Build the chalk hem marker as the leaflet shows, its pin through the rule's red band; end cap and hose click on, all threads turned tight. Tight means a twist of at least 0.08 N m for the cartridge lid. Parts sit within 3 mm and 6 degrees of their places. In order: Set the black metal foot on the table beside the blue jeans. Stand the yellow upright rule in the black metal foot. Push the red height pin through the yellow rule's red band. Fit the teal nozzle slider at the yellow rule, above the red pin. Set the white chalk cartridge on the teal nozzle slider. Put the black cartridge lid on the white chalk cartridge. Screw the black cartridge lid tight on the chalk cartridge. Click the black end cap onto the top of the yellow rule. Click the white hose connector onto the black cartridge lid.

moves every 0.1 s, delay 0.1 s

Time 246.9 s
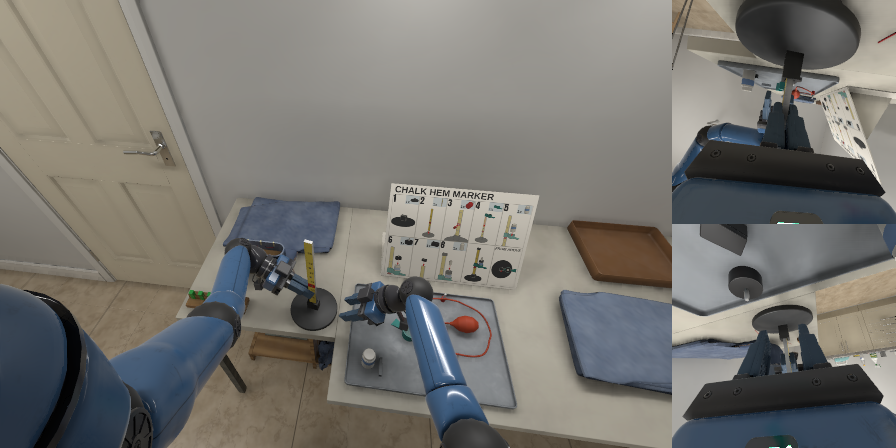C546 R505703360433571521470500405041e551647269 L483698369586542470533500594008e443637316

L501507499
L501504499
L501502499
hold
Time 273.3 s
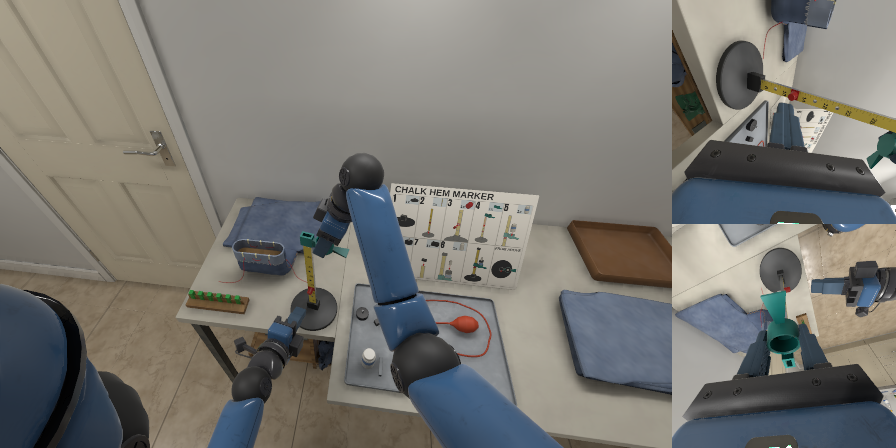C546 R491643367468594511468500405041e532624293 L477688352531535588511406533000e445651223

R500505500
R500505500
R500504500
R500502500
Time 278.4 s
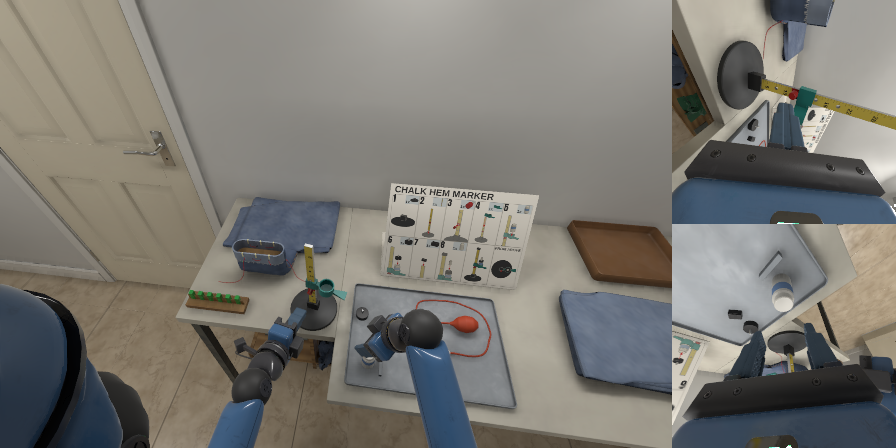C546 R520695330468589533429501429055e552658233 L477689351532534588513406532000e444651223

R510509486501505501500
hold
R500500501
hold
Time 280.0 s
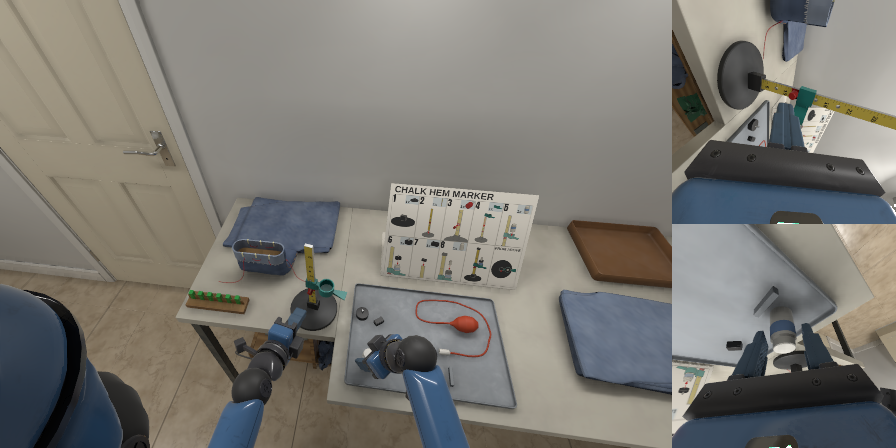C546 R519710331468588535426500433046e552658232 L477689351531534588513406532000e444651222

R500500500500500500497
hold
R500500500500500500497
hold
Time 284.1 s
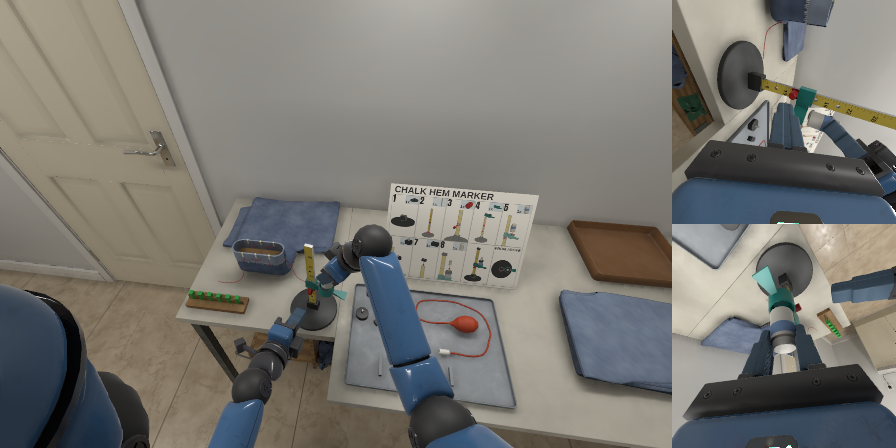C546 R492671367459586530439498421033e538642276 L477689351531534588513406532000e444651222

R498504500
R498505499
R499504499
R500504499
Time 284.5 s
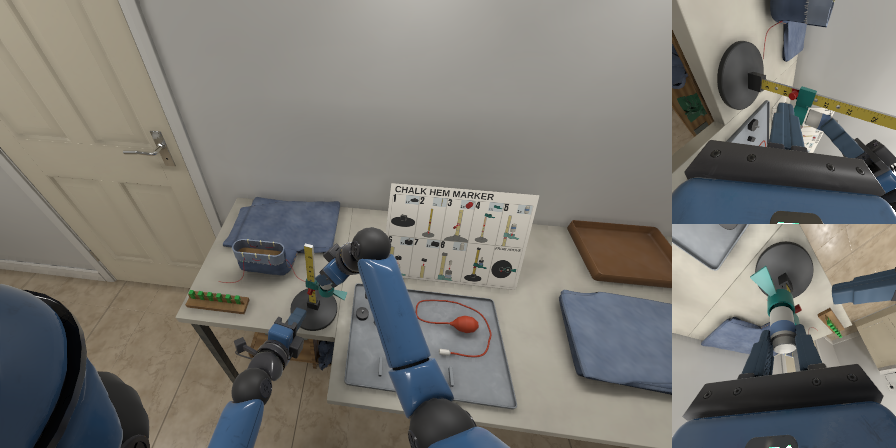C546 R492673367459586531438499421033e538642275 L477689351531535588513406532000e444651222

R501505500
R500505500
R500504500
R500503500
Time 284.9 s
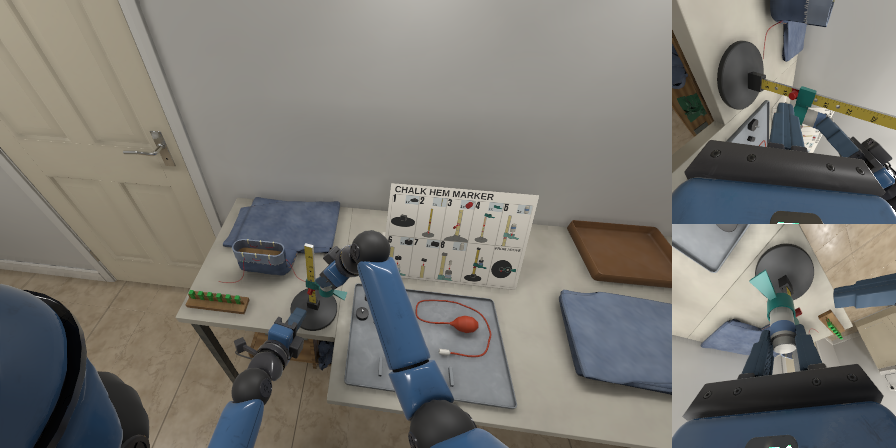C546 R492675367459586531438499421033e538643275 L477689351531534588513406532000e444651222

hold
hold
hold
R500505500
R499509500
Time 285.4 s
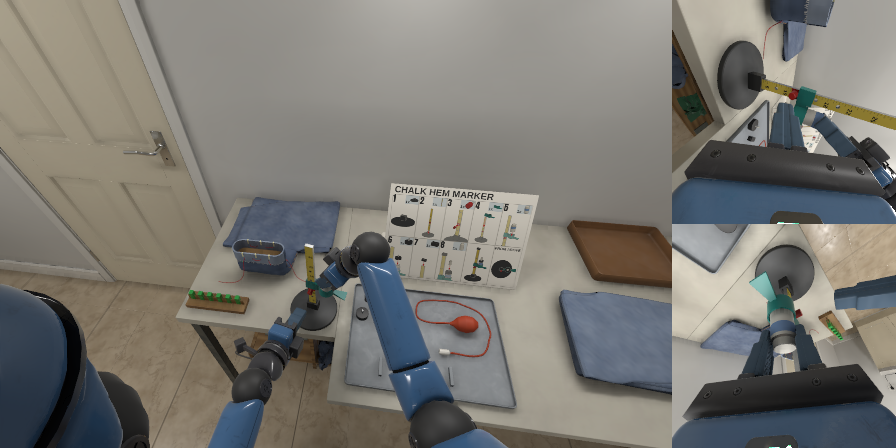C546 R492675367459586531438499421033e538643275 L477689351531534588513406532000e444651222

R499510500
R499508500
R500505500
hold
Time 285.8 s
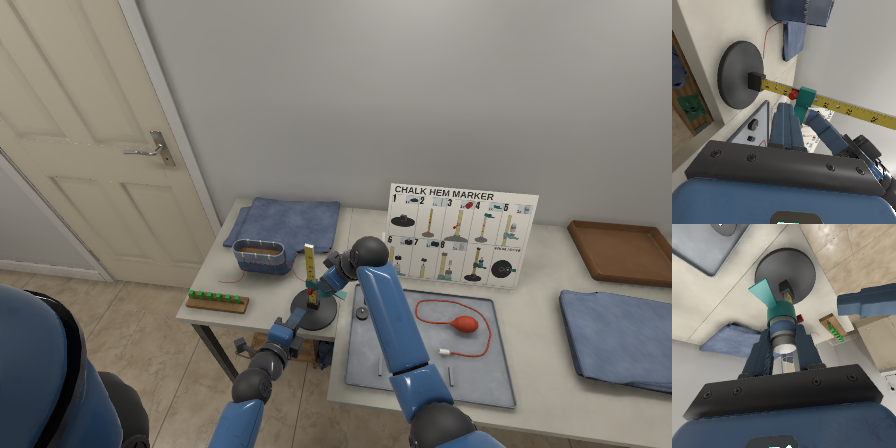C546 R492679367459586531438499421033e539643274 L477689351531534588513406532000e444651223

hold
R500502500500500499500
hold
hold
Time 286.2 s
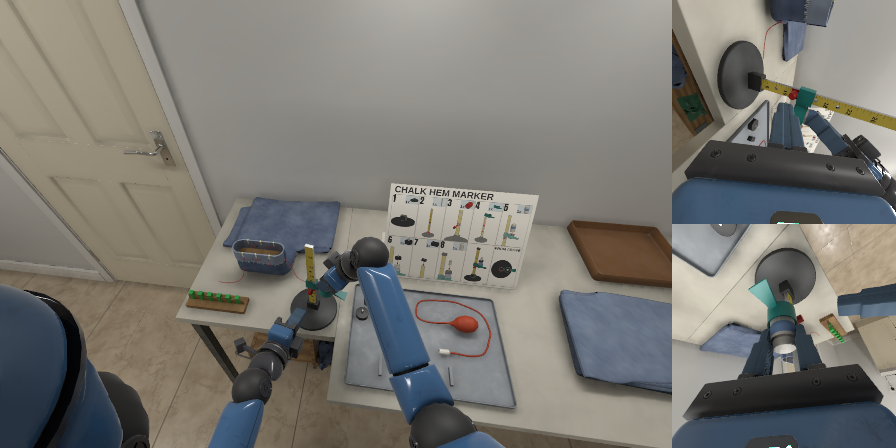C546 R492679367460586531438499421033e539643274 L477689351531534588513406532000e444651223

R500502500500500500514
hold
hold
R499500501
hold
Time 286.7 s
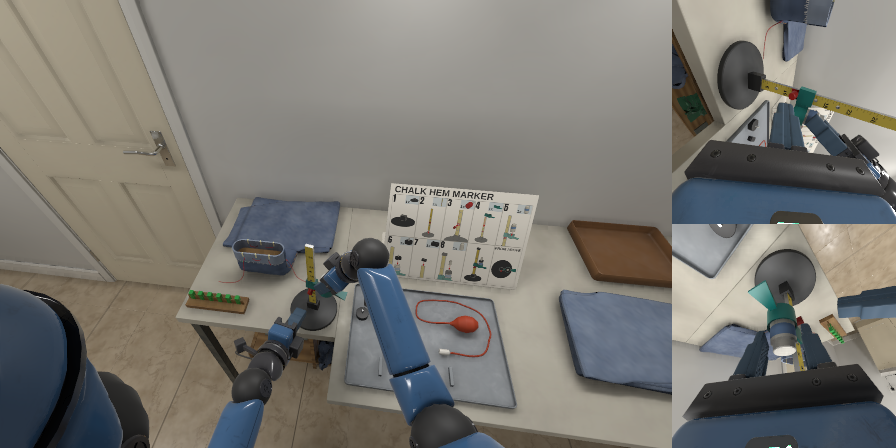C546 R492679367460586531438499421047e539643274 L477689351531535588513406532000e444651222

R500499500
hold
hold
R507485495
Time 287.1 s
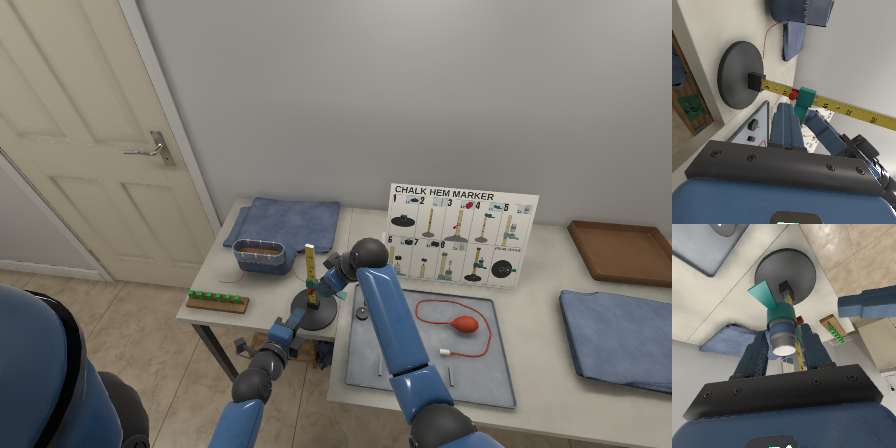C546 R492679367460586531438499421047e539643274 L477689351531534588513406532000e444651222

R516471491500498500503
R525466492500493499500
R532471494500487499508
R539493497499481500500
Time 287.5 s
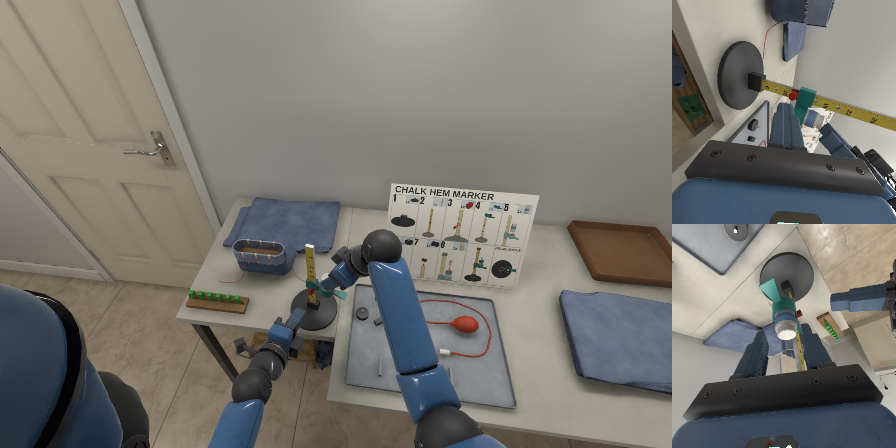C546 R500667364458586528444500417053e543643275 L477689351532534588513406532000e445651223

R542519499499478500500
R536539500500481500500
R527550500500486500504
R521555499500489500500
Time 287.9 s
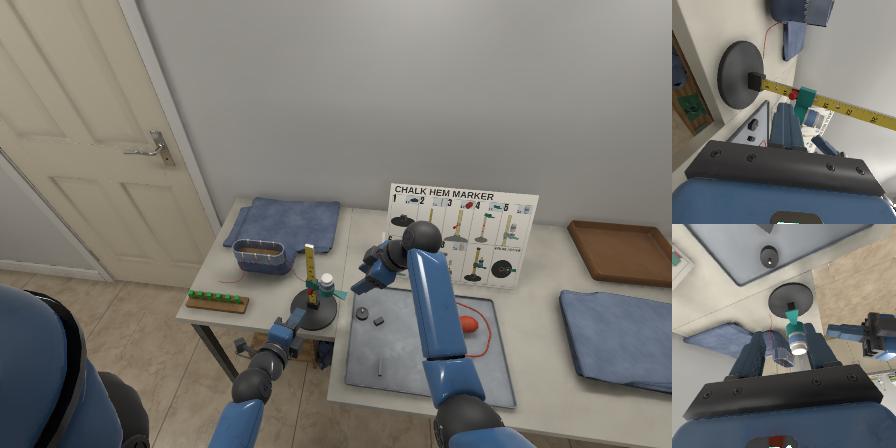C546 R516678363452586514470499404059e550643277 L477689351531535588513406532000e444651222

R518555499501490499500
R516550499501492499500
R513541499500494500500
R508523500500497500500
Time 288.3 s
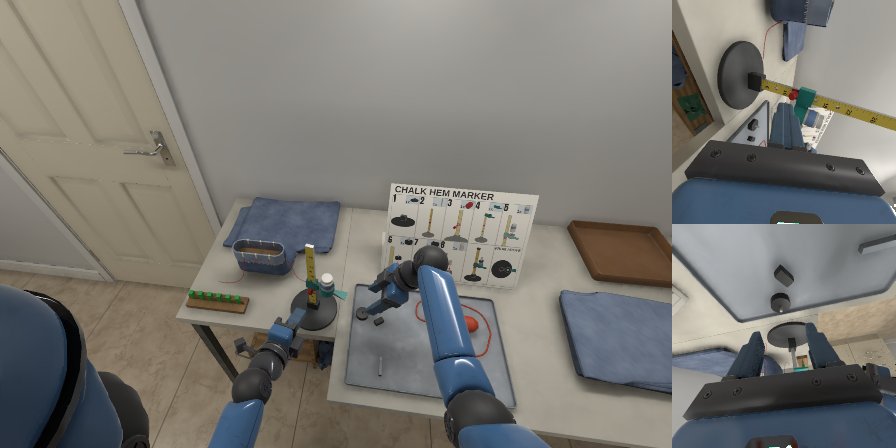C546 R524701363450586508484500401059e554640280 L477689351531534588513406532000e444651222

hold
hold
hold
hold
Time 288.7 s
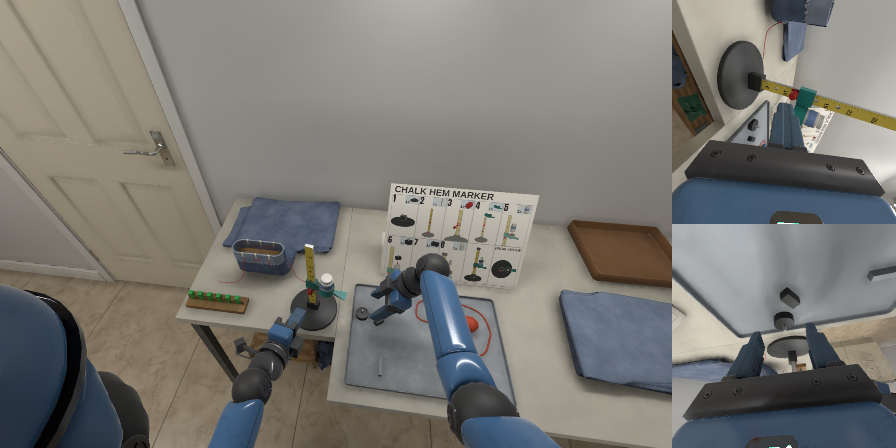C546 R525705363450586507486500401059e554640280 L477689351531535588513406532000e444651222

R500500500
R497505501
R491514502500499499500
R486519503501499499493
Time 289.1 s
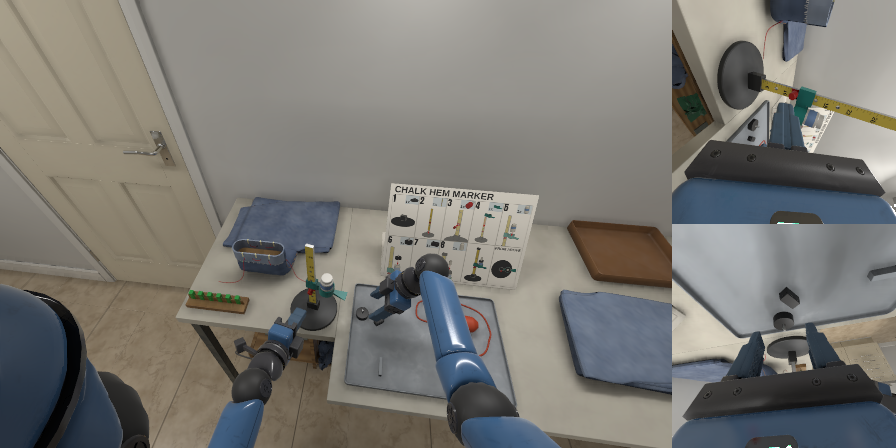C546 R524707363450586507486500401059e553639282 L477689351531535588513406532000e444651222

R486520502
R489518501
R492513501500500500493
R496508501
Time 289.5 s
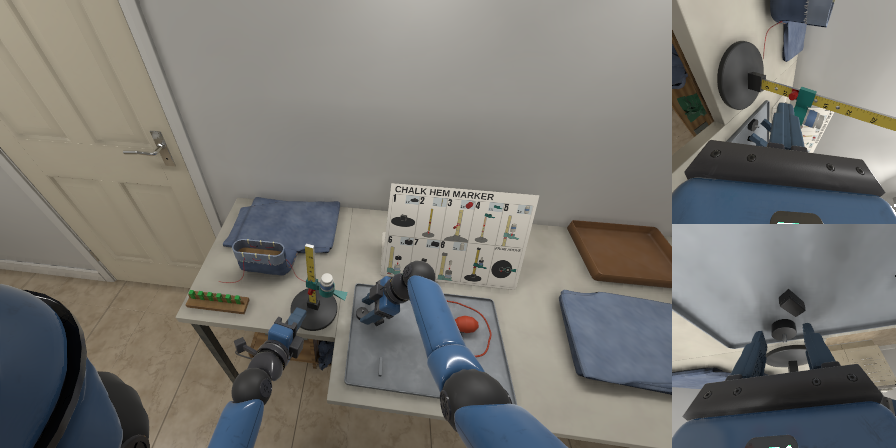C546 R519715364451587507487500401046e551635286 L477689351531535588513406532000e445651222

R499503501
hold
hold
R500500500500500500493
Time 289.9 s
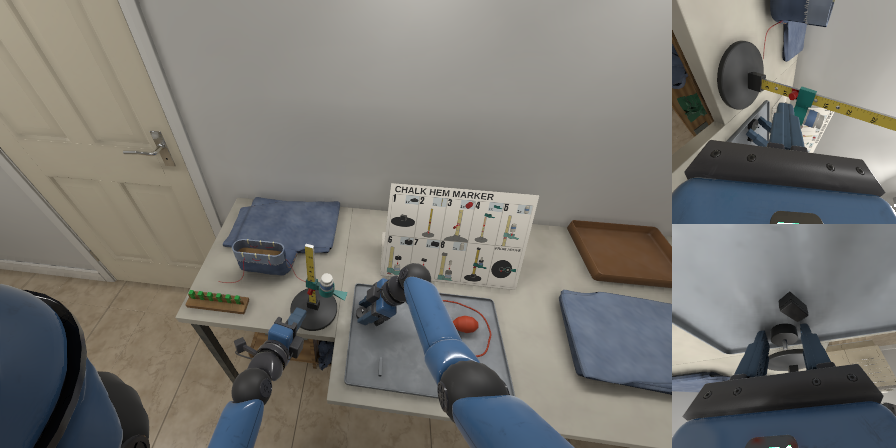C546 R518717364451587507487500401045e550635287 L477689351531535588513406532000e444651222

hold
R500500500500500500493
hold
hold
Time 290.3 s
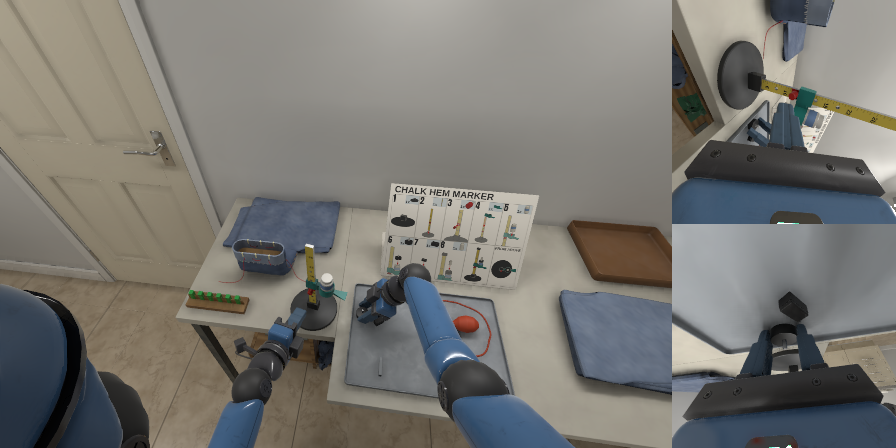C546 R518717364450587507487500401036e551634287 L477689351531535588513406532000e444651222

hold
R500499500500500500493
R500499500500500500504
hold
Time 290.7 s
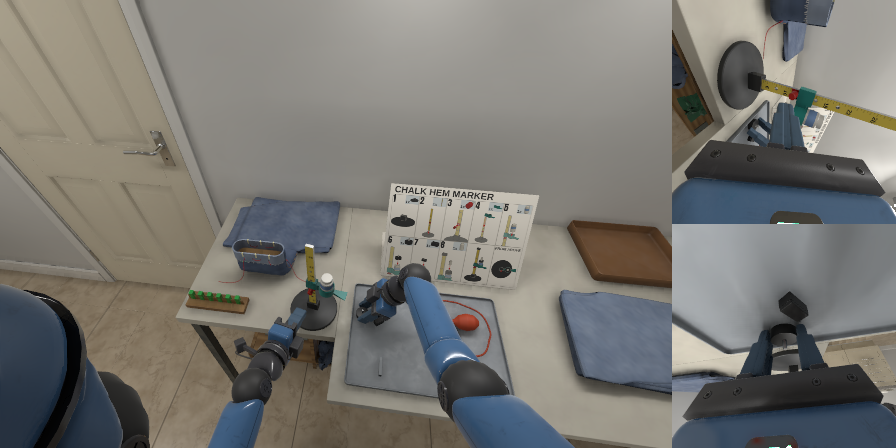C546 R518717364450587507487500401036e551635287 L477689351531535588513406532000e444651222

R500500499
hold
R500500500
hold
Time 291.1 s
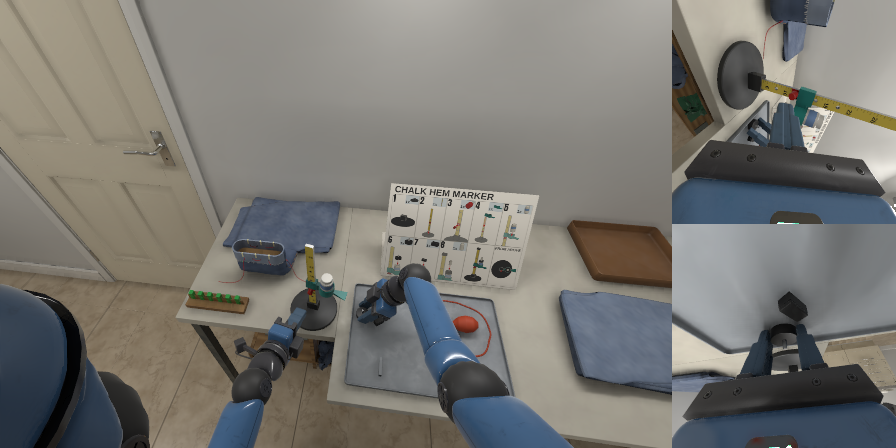C546 R518717364451587507487500401036e551635287 L477689351531535588513406532000e444651222

hold
hold
R501486500 L505499514
R502471499500499500500 L510499527499499501500
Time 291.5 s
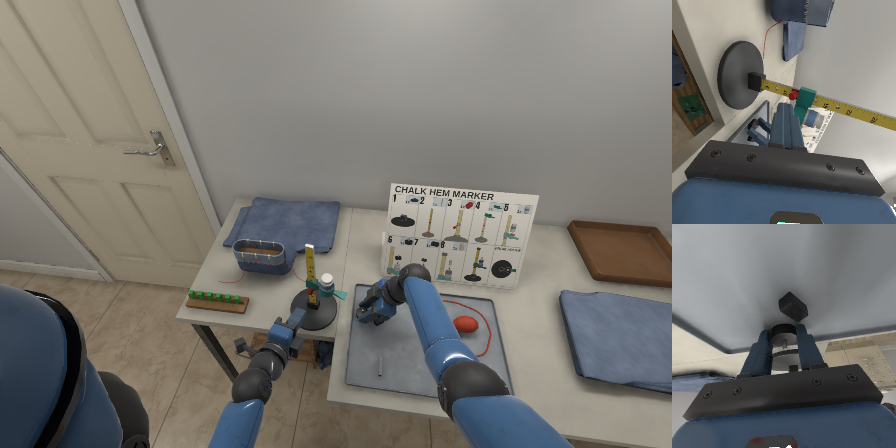C546 R518714365451587507487500401036e551636286 L478688354531534588513406532000e444652225

R507463496500496500500 L511500528
R513458493500492501500 L508500522
R519452490500488501500 L505500514
R519447488500485501500 L503499508
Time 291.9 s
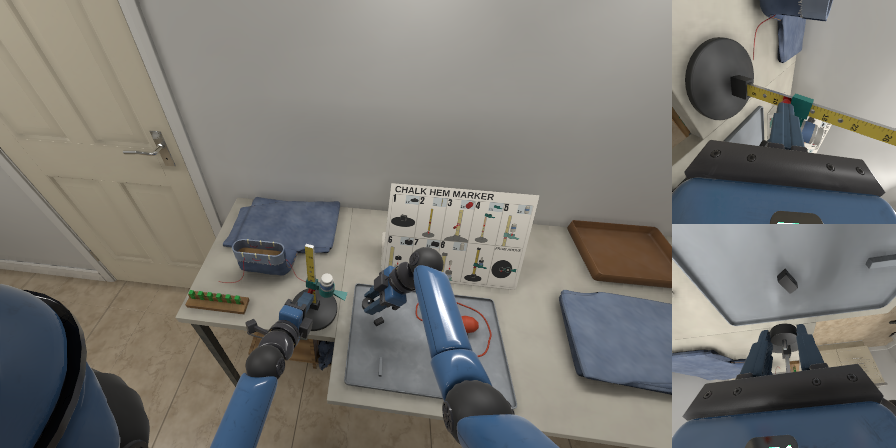C546 R523696362450586502498501400036e553640280 L481688363530535588514407533000e445655235

R506443491500481502500
R489444497499478502500
R469456504499478502500
R453470509500480502500 L499500501
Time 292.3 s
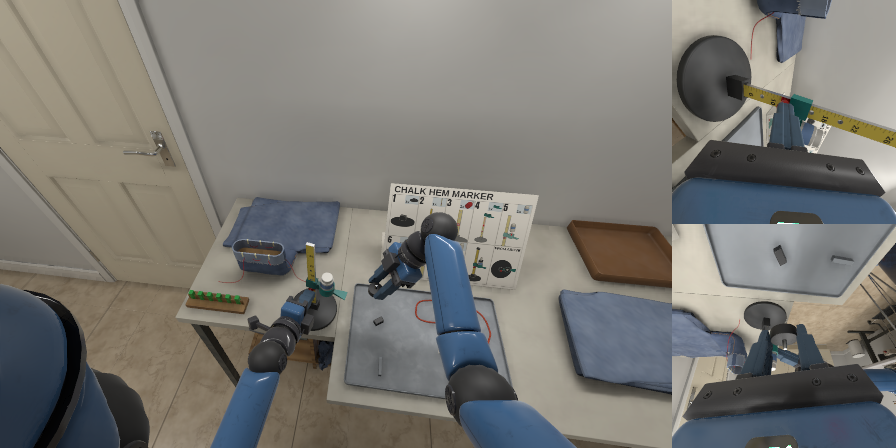C546 R519673361449585486528501404036e551633289 L481688365530536588514407533000e445655236

R446481512500483502500
R446489513500486501500
R459498510501491501500
R474504506501495501500
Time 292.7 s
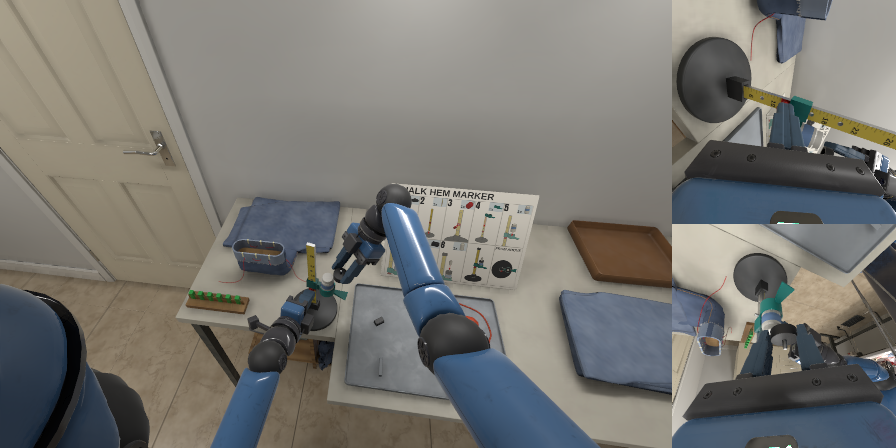C546 R498668365452584475548502412036e540616301 L482688364530536588514407533000e446655236

R489504503501497501500
R498501501501499500500
hold
R500500500
